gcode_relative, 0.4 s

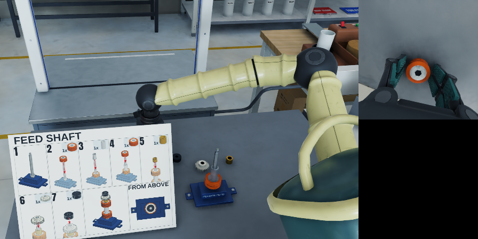R 776 -191 19, 1 0 -100, -28 -96 0, 64. Base. Camera 42 306 850, 60 -51 -61, -62 -78 4

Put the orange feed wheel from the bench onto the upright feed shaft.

G91 G1 X0.0 Y0.0 Z0.0 A0.0 B0.0 C0.0 S37.7
